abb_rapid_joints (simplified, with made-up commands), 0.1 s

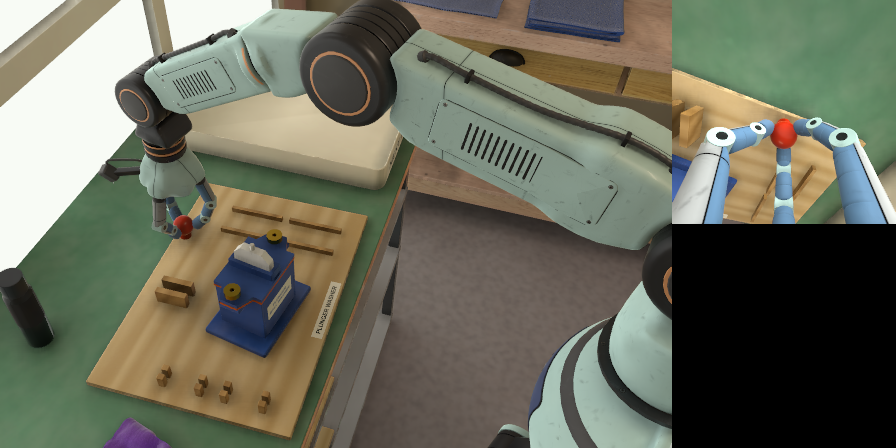R joints -7 66 47 -1 58 83, 652 87 41, 0 0 -100, 26 -97 0, 26, tips 0 -21 146, 18 10 147, -18 10 147. Torso joints 271. Base. Camera 4 525 814, 42 -55 -72, -79 -62 1
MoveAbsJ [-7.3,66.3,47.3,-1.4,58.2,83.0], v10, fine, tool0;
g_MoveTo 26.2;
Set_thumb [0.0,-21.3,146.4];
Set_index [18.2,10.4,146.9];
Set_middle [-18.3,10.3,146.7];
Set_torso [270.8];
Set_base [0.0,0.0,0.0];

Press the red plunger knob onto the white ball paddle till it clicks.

g_MoveTo 11.0;
Set_thumb [0.0,-13.1,142.9];
Set_index [6.9,4.1,141.8];
Set_middle [-7.2,4.7,141.8];
